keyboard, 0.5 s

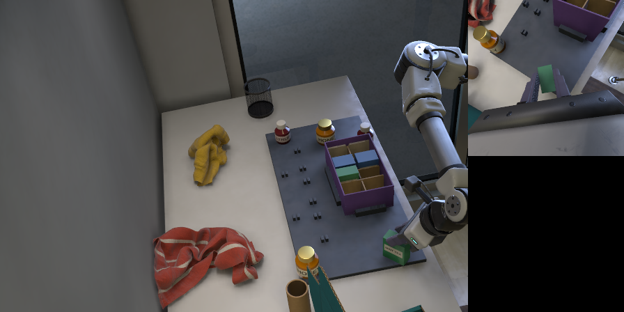R 194 1009 827, -48 78 41, 66 0 75, 28. Base. Camera 1094, -11 65 75, 99 16 0

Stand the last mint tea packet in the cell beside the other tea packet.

> r30 w5 q3 x2
